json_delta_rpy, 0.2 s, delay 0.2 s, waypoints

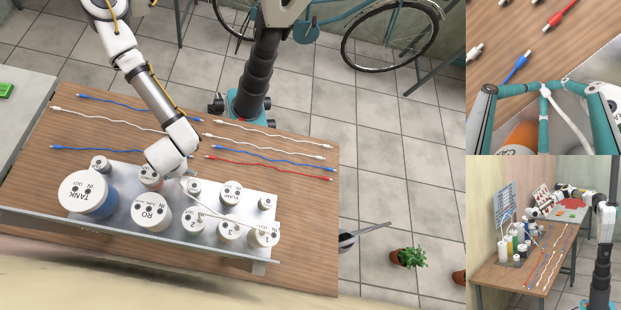R 509 -393 36, -20 11 -97, 98 5 -19, 10, tips 0 -10 198, 10 5 198, -11 7 199. Base. Camera 808 -358 909, -36 17 -92, 13 98 13

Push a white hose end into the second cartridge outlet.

{"arm": {"position": {"x": -0.5, "y": 0.0, "z": 16.9}, "rotation": {"roll": -0.2, "pitch": -0.1, "yaw": 0.6}, "grip": 0.00, "thumb": {"thumb_x": 0.0, "thumb_y": 9.4, "thumb_z": -3.6}, "index": {"index_x": -14.8, "index_y": -5.4, "index_z": -5.1}, "middle": {"middle_x": 14.7, "middle_y": -9.2, "middle_z": -6.6}}, "base": {"forward": 0.0, "left": 0.2, "turn_left": 0.0}}
